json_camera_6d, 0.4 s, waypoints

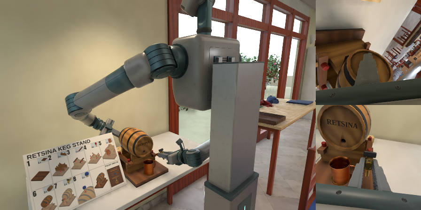R 24 296 1058, -58 16 80, 79 -15 60, 20. L -223 226 1213, 81 50 31, 21 -74 64, 0. Base. Camera 636, -3 -98 -21
{"right": {"position": [0.024, 0.296, 1.058], "rotation": [-0.216, -0.976, 0.036, 0.787, -0.153, 0.597], "gripper": 0.020}, "left": {"position": [-0.223, 0.226, 1.213], "rotation": [-0.550, 0.451, 0.703, 0.211, -0.739, 0.640], "gripper": 0.000}, "base": [0.000, 0.000, 0.000]}

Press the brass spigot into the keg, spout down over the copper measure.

{"right": {"position": [-0.038, 0.285, 1.002], "rotation": [0.021, -0.960, -0.280, 0.785, -0.158, 0.599], "gripper": 0.000}, "left": {"position": [-0.224, 0.226, 1.214], "rotation": [-0.551, 0.448, 0.704, 0.211, -0.741, 0.637], "gripper": 0.000}, "base": [0.000, 0.000, 0.000]}
